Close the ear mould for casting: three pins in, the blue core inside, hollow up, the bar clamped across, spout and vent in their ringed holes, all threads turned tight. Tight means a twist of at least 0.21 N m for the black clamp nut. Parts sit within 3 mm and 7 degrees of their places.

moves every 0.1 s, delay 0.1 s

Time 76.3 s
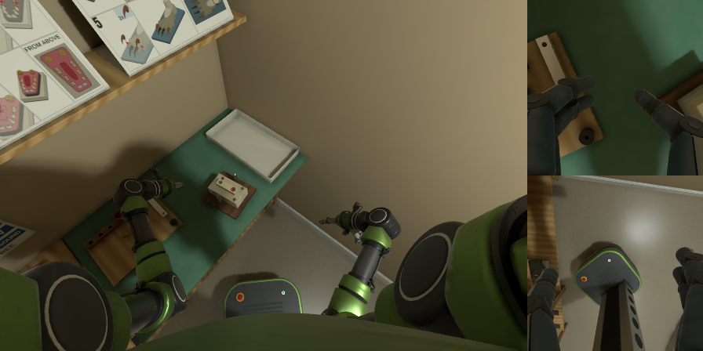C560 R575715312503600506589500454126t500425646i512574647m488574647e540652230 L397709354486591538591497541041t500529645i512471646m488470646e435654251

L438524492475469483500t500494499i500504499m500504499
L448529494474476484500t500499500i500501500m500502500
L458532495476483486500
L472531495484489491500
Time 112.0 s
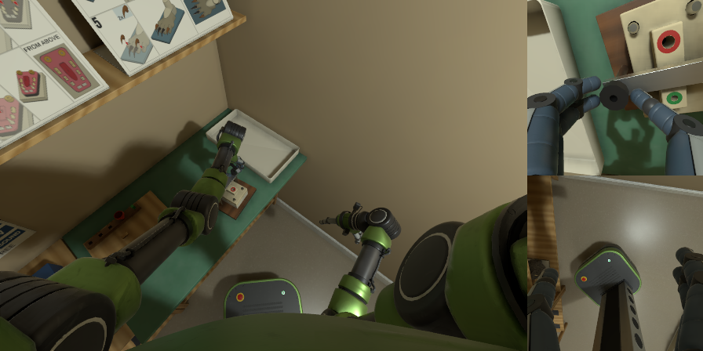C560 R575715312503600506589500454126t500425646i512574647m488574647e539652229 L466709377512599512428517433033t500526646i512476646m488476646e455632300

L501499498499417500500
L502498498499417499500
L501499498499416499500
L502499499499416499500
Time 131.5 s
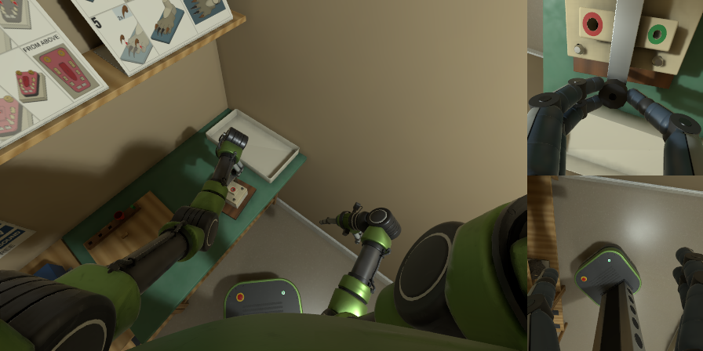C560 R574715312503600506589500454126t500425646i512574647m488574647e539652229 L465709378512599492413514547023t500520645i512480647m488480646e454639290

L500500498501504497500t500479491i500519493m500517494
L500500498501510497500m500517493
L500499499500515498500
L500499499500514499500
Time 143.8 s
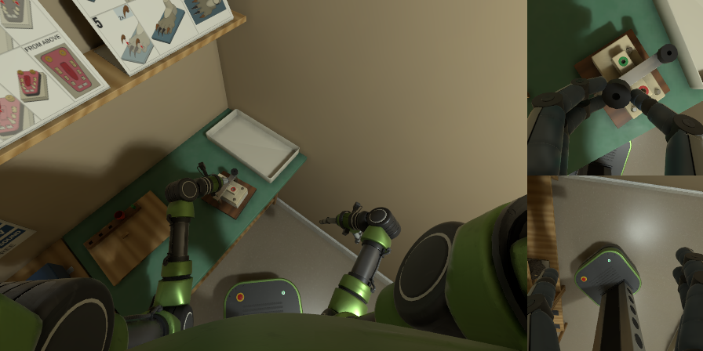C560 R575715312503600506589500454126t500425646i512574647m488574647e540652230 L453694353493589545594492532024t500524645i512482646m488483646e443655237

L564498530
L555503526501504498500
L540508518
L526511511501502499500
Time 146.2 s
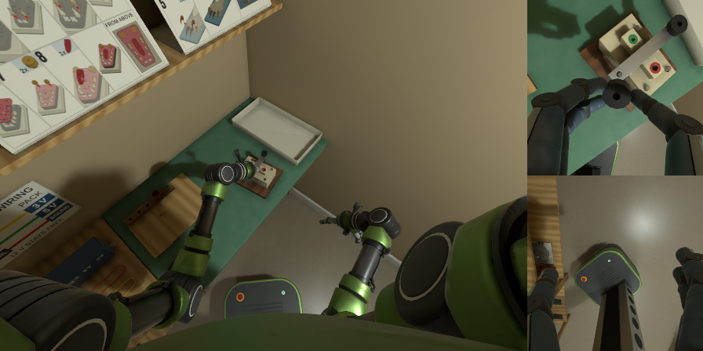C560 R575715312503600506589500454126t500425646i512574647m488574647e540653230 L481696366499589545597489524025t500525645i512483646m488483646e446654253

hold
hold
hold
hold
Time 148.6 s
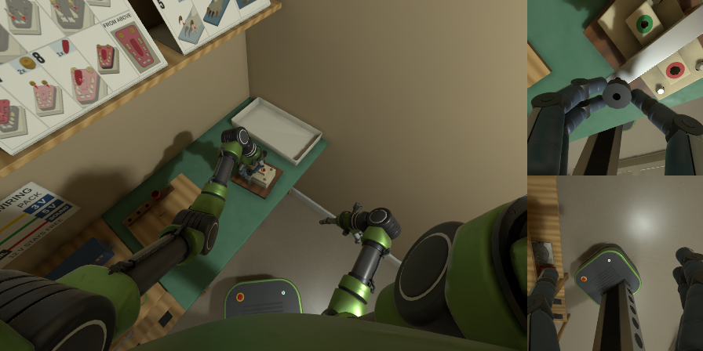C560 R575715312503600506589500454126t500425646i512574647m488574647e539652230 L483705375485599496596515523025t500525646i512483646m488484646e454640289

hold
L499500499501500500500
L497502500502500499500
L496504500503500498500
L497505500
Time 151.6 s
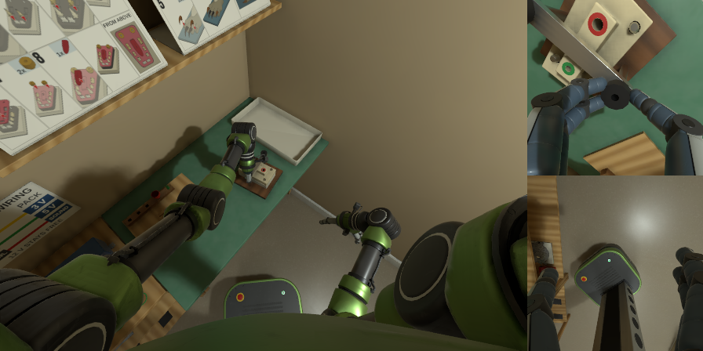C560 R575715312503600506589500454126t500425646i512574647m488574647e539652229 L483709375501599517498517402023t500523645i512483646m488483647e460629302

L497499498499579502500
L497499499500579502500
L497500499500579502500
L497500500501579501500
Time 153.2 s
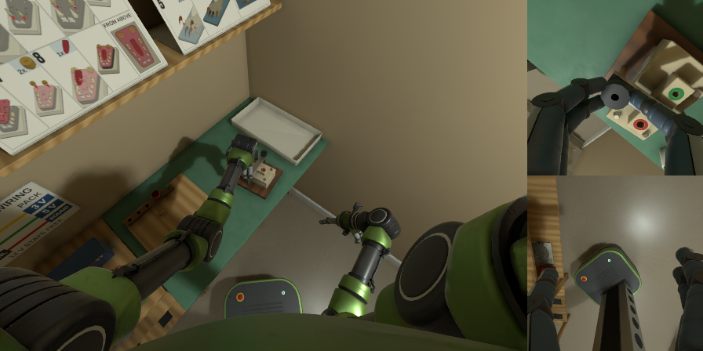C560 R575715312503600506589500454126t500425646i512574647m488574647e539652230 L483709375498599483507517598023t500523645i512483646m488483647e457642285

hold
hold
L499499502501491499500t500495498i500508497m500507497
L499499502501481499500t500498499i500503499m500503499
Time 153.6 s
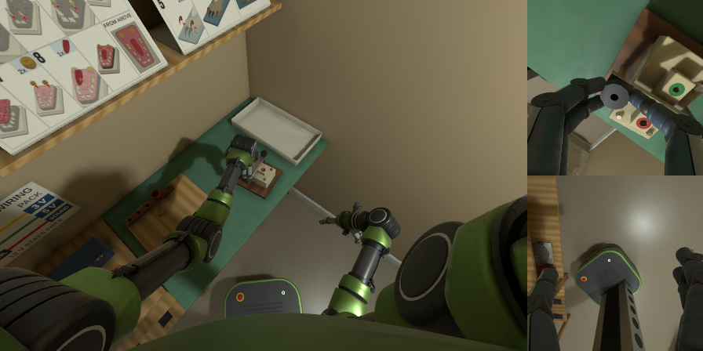C560 R575715312503600506589500454126t500425646i512574647m488574647e539652230 L483709376498599484512516598023t500523645i512482646m488482647e456642285

L498499502500460499500t500501500i500499500m500499500
L498499501500441499500t500503500i500498500m500499500
L497499500500426499500t500504501i500498500m500498500
L498499499501419500500
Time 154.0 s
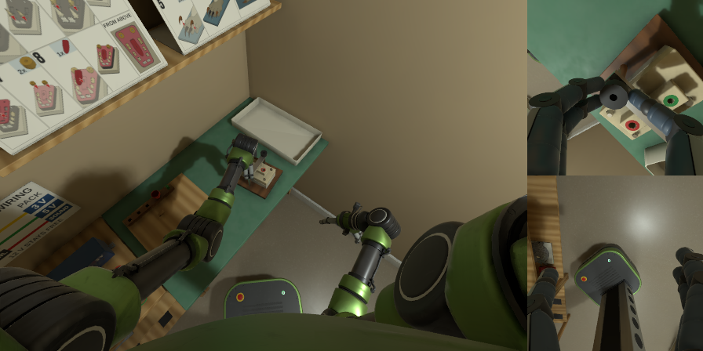C560 R575715312503600506589500454126t500425646i512574647m488574647e539652230 L482709376504599484481517597027t500524645i512480646m488479647e457641286

L498499499501416501500t500501500i500499500
L497499498501416501500t500498500i500497500m500496500
L497498498500416501500t500498500
L498499498499416501500t500499500
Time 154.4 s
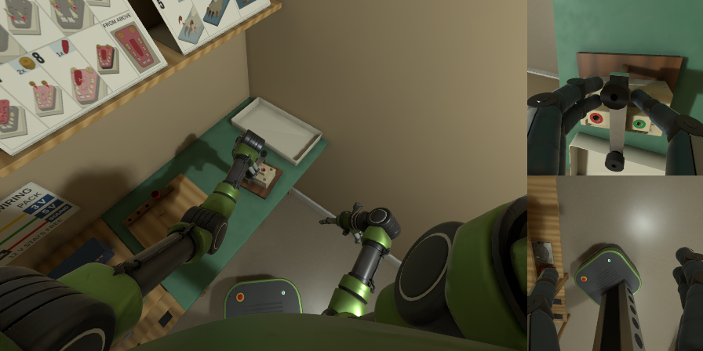C560 R574715312503600506589500454126t500425646i512574647m488574647e539652229 L482709375516598492414518548031t500526645i512478646m488478647e460638290

L499499497499416501500
L499499497498417501500
L499498496498417501500
L500498497498417500500
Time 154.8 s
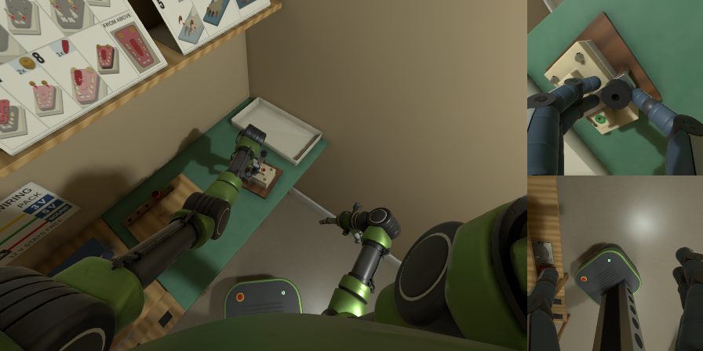C560 R575715312503600506589500454126t500425646i512574647m488574647e539652229 L482709375516598507409518463033t500526645i512476646m488475647e462632298

L501498496498417500500
L501498497499417500500
L501498498499417500500
L501498499499417500500
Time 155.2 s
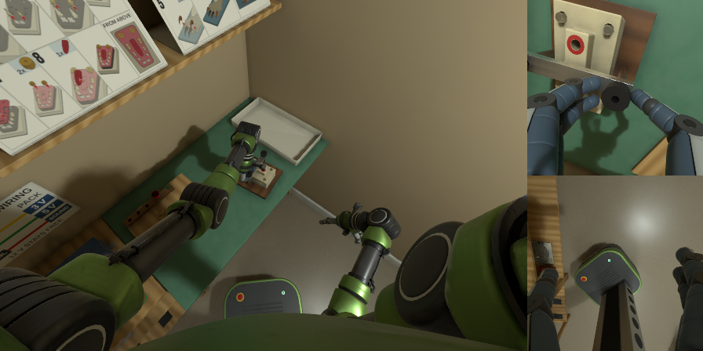C560 R575715312503600506589500454126t500425646i512574647m488574647e539652229 L483709375505598516472517406033t500526645i512476646m488475647e461628302

L501499499498417499500t500499500
L501499499499416498500
L501499499499416498500
L501499499499416498500t500499500
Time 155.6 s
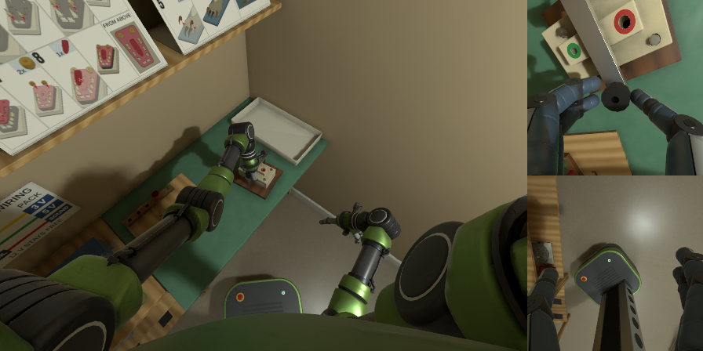C560 R574715312503600506589500454126t500425646i512574647m488574647e539652229 L483709375491599514556517419033t500526645i512476646m488475647e458631300

L500499500499417498500
L500499500500417499500t500501500
L500499501500417499500t500501500
L500499501501417499500
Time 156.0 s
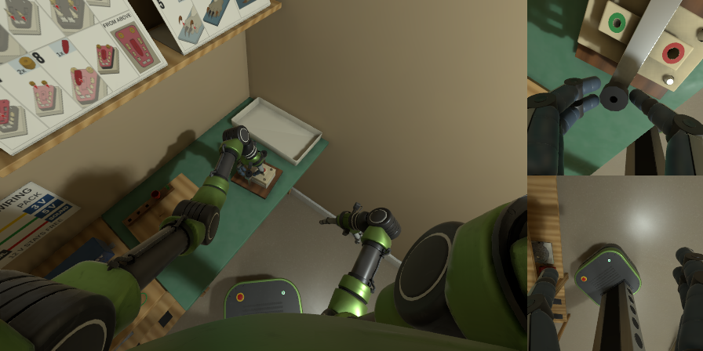C560 R575715312503600506589500454126t500425646i512574647m488574647e539652229 L483709375484599501598516492032t500525645i512476646m488475647e455637293

L499499501501418499500
L499499501501422499500
L500499501501442499500
L501499501502465499500
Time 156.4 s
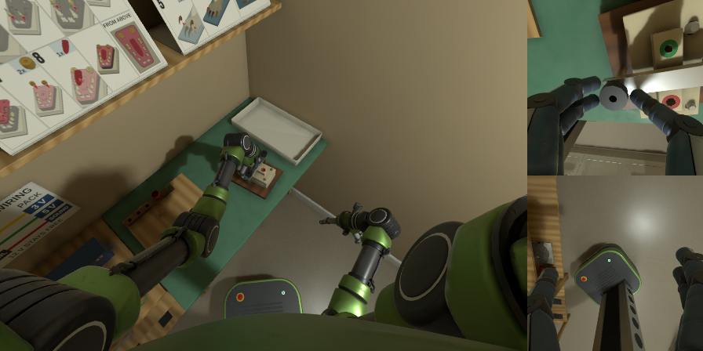C560 R575715312503600506589500454126t500425646i512574647m488574647e539652230 L482709376489599488569517571033t500526645i512476646m488475647e455641287

hold
hold
hold
hold
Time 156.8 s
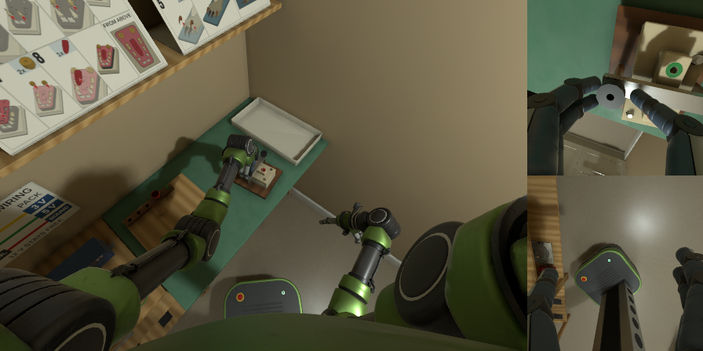C560 R575715312503600506589500454126t500425646i512574647m488574647e539652230 L483709376494599486544515588033t500526645i512476646m488475647e455642285

L500500497499501501500t500497500i500503500m500505499
L500500496499504501500t500495500i500505500m500506499
L500500496499512501500t500495500m500506499
L500499496500523500500t500495500i500499500m500500499
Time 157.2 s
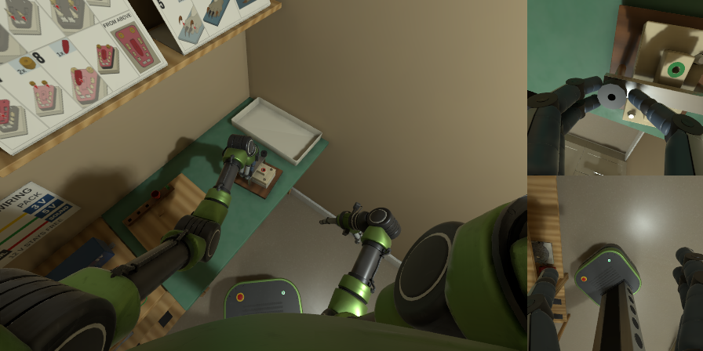C560 R575715312503600506589500454126t500425646i512574647m488574647e539652230 L483709376493599486546516588027t500522645i512478647m488478647e456642285

L500499497500543500500t500499500i500501500m500501500
L501500497500560500500t500495498i500504499m500503499
L501500496499574500500t500491497i500508498m500507499
L501500496499580499500t500489496i500508498m500508498
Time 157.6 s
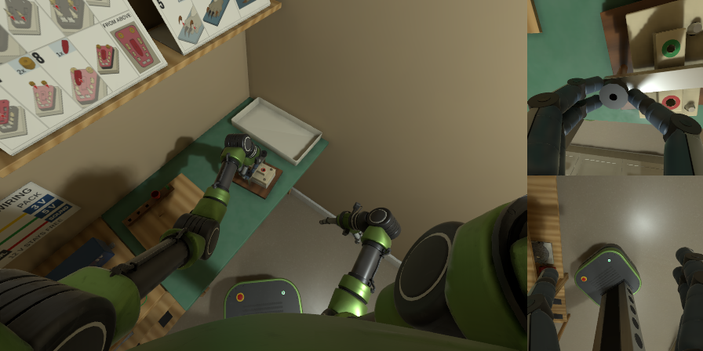C560 R574715312503600506589500454126t500425646i512574647m488574647e539652229 L483709375486599490579517559025t500522646i512479647m488480646e455641286

L501499496499582498500t500489496
L500499496499583498500t500489496i500508498
L499499496499583498500m500507498
L499499496499583499500
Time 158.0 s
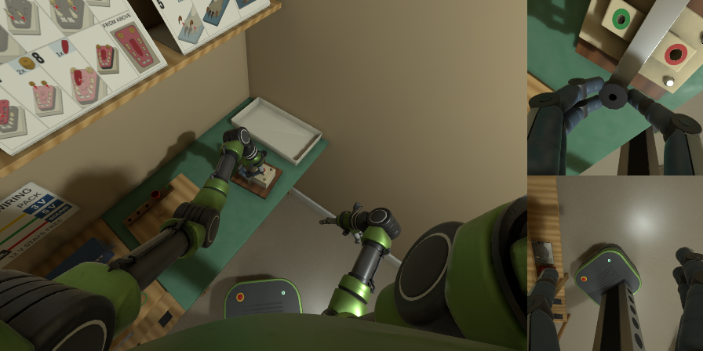C560 R574715312503600506589500454126t500425646i512574647m488574647e539652229 L483709374483599504596517477023t500521645i512480646m488481646e455637292

L498499496499582499500
L498499497499582499500
L498499497499582499500
L498499498499582500500
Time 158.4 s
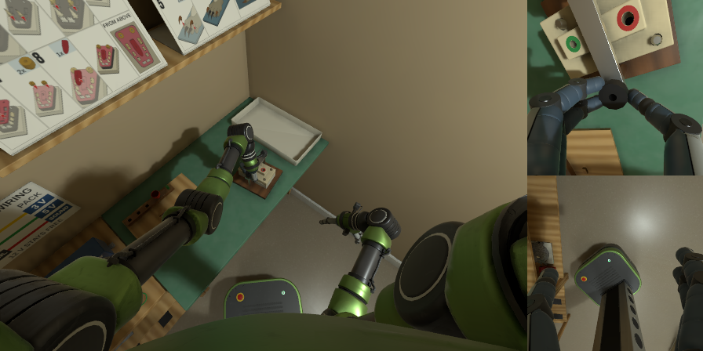C560 R574715312503600506589500454126t500425646i512574647m488574647e539652229 L482709374493599515543517411023t500521645i512480646m488481646e458631299

L498499498499582500500
L498499499499583501500
L498499499499583501500
L498499500499583501500
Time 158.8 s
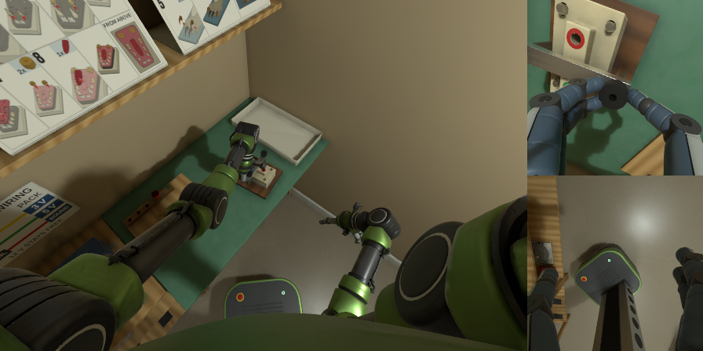C560 R575715312503600506589500454126t500425646i512574647m488574647e539652229 L482709374507599515460517410023t500521645i512480647m488481646e461628302

L498499500499583501500
L499499500500583501500
L499499500501583501500
L500499501501583500500
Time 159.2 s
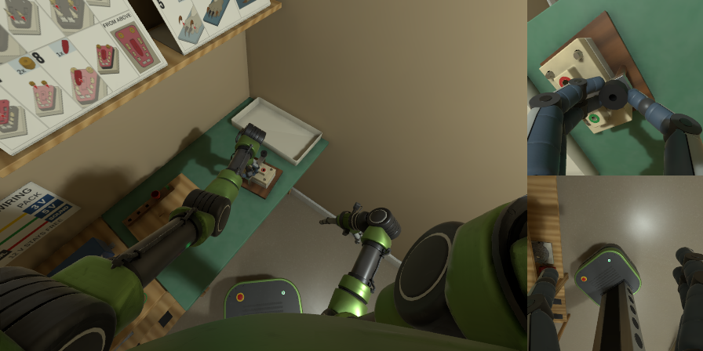C560 R575715312503600506589500454126t500425646i512574647m488574647e539652229 L482709374516599503405516474023t500521645i512480647m488481646e463631298

L500499501501583500500
L501499500501584500500
L502499500502584500500
L502499500502584500500
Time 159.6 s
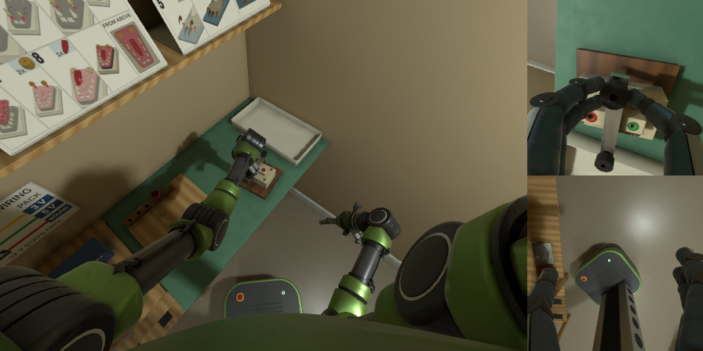C560 R575715312503600506589500454126t500425646i512574647m488574647e539652229 L482709375513598489420517557023t500521645i512481646m488481646e461637291

L502499500502583499500
L502499500502579499500
L502499500502558499500
hold
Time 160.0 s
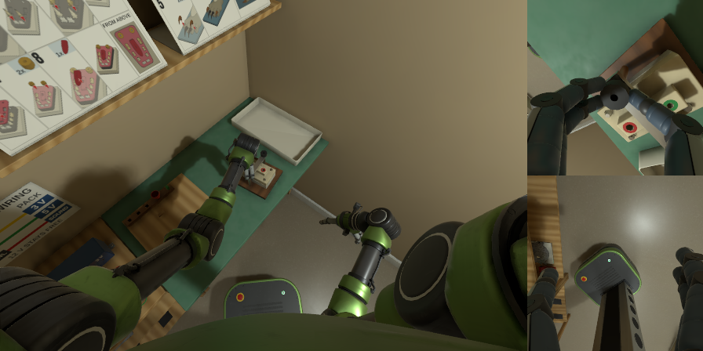C560 R575715311503600506589500454126t500425646i512574647m488574647e539652229 L482709375500598482492518598023t500522645i512482646m488482646e458641285

L500499499502514498500
hold
L500499499
hold
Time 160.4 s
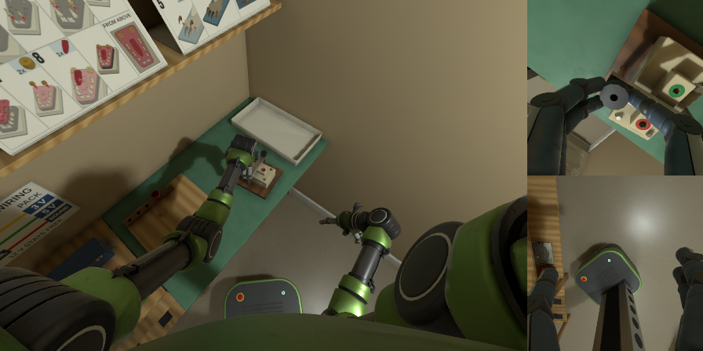C560 R574715312503600506589500454126t500425646i512574647m488574647e539652229 L482709375497599484511516598023t500522645i512481646m488482646e456642285

L500499499501499499500t500492498i500505498m500505498
L500499500501492499500t500497499i500502499m500502499
L499499500501482499500t500501500i500499500m500499500
L499499500500462499500t500502500i500498500m500498500
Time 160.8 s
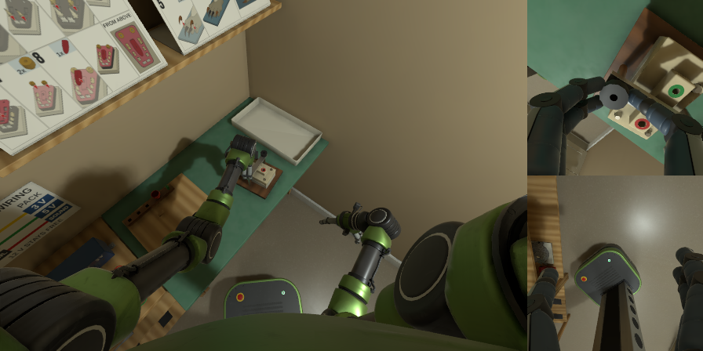C560 R575715312503600506589500454126t500425646i512574647m488574647e539652229 L483709375499599484508516598024t500522645i512481646m488481646e456642284

L498499499500442499500t500503500i500497500m500497500
L498499499500427500500m500498500
L497499498500420500500
L498498499500417501500
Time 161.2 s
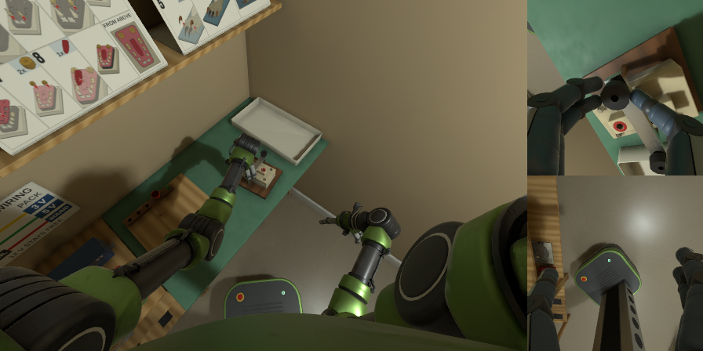C560 R575715312503600506589500454126t500425646i512574647m488574647e539652230 L482709375509599485452517586030t500526645i512478646m488478646e458641286

L498498498500417501500
L498498498500417501500
L498499497499417501500t500499500i500498500m500498500
L499499497499417501500
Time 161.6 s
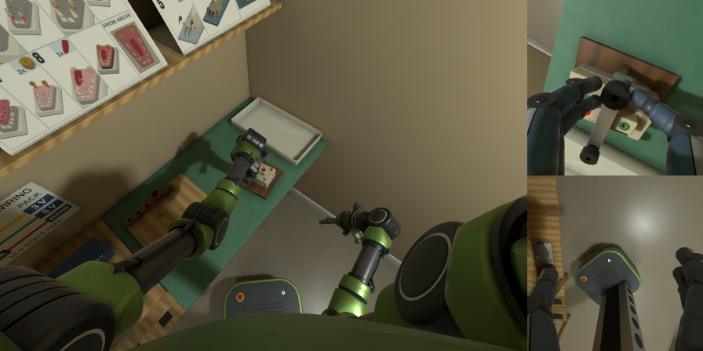C560 R574715312503600506589500454126t500425646i512574647m488574647e539652230 L482709375517598498403517517031t500526645i512477646m488478646e461636292

L499499497499417501500
L500498496499417500500
L500498496498417500500
L500498496498417500500
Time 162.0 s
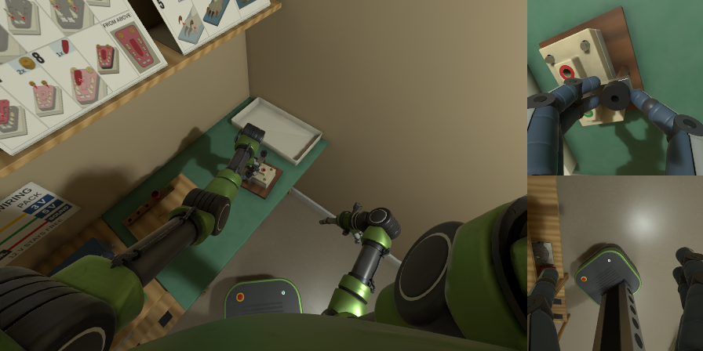C560 R574715312503600506589500454126t500425646i512574647m488574647e539652229 L483709374513598512426518435032t500525645i512476647m488476646e462631299

L501498498498417500500
L501499498498417500500
L501499499499416499500
L501499499499416499500
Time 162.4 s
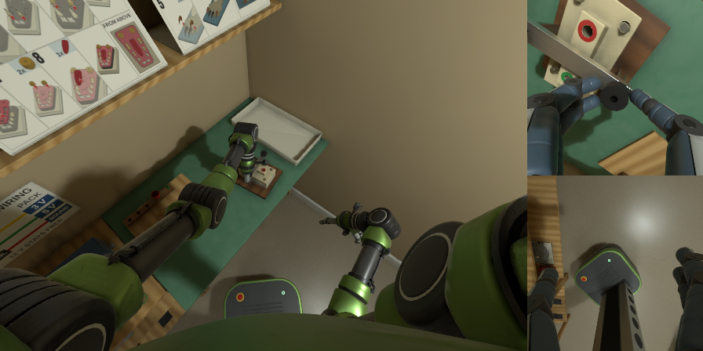C560 R574715312503600506589500454126t500425646i512574647m488574647e539652229 L483709374499599517503517401032t500525645i512476647m488476646e460628302

L501499499499416499500t500501500
L501499499499417498500
L501499499499417498500
L501499500500417498500
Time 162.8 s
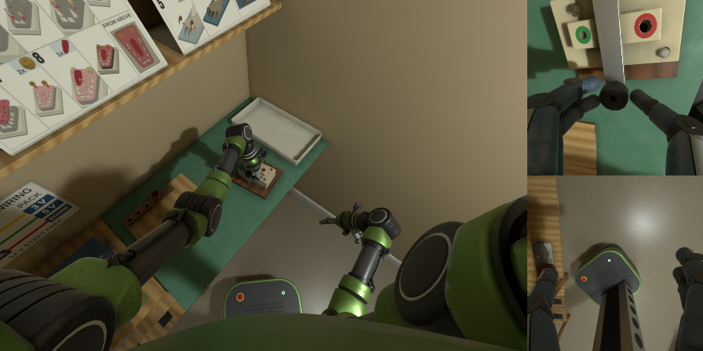C560 R575715312503600506589500454126t500425646i512574647m488574647e539652229 L483709375487599510579516441033t500526645i512476647m488476646e457632298

L500499501500416499500
L500499501500417499500
L500499501500417499500
L499499501501418499500
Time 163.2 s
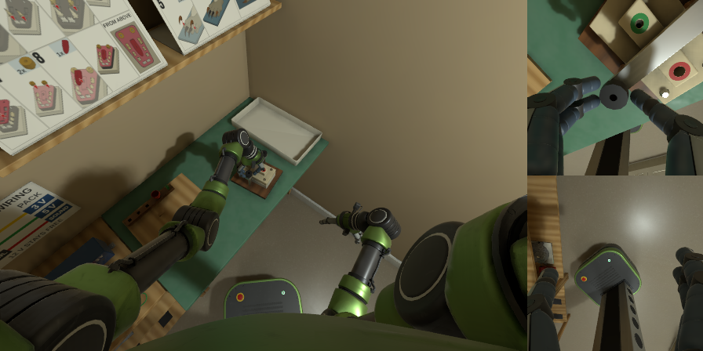C560 R575715312503600506589500454126t500425646i512574647m488574647e539652229 L483709375484599495596516524033t500526645i512476647m488476646e455638291

L499499501501422499500
L500499501502441499500
hold
hold
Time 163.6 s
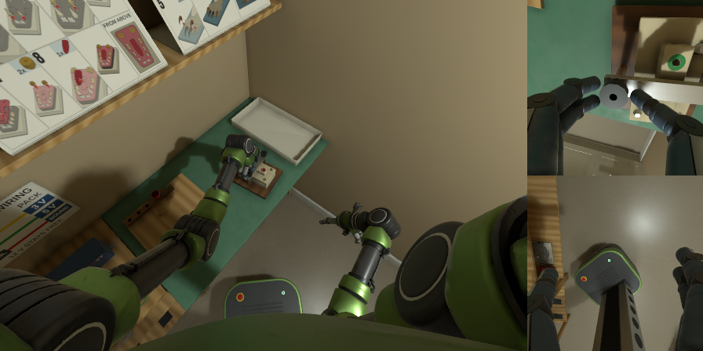C560 R575715312503600506589500454126t500425646i512574647m488574647e539652230 L483709375493599486551516584033t500526645i512476647m488476646e455642286

hold
hold
hold
Lt500497500i500503500m500503500
L499500498499503501500t500496500i500505500m500504500
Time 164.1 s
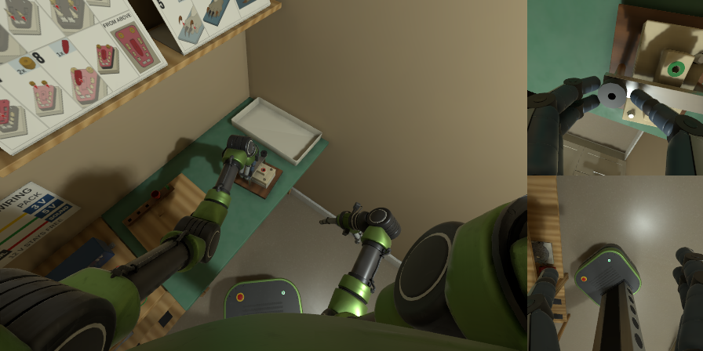C560 R575715312503600506589500454126t500425646i512574647m488574647e539652230 L483709376494599487545515588033t500526645i512476647m488476646e455642285

L499500498499511501500t500496500m500504500
L500500498499522501500t500496500i500502500m500504500
L501500497500542500500t500496500i500499500m500501500
L501500497500560500500t500497499i500503499m500502499
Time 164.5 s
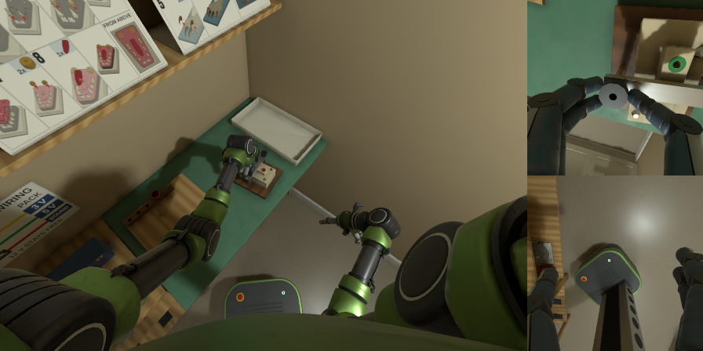C560 R575715312503600506589500454126t500425646i512574647m488574647e539652230 L483709375491599487556516581026t500522645i512478647m488480646e455642285

L501500496500573499500t500493498i500507498m500504499
L500500496500580499500t500490496i500509497m500507498
L500499496499582499500i500508498
L500499496499583499500t500489496i500508498m500507498
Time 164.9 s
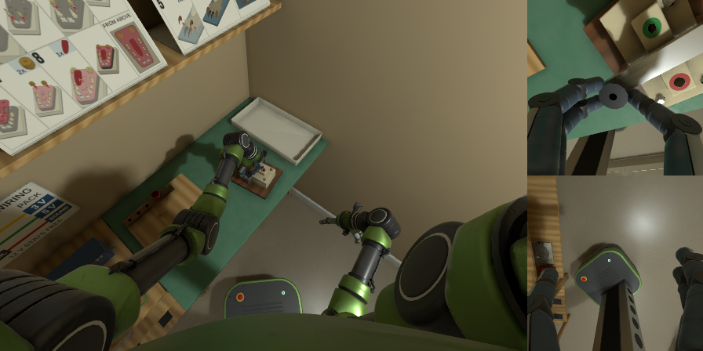C560 R574715312503600506589500454126t500425646i512574647m488574647e539652229 L483709375483599497596517521023t500521645i512480646m488481646e455640289

L499499496499583499500t500490497
L499499497499583499500
L498499497499583499500
L498499497498583499500
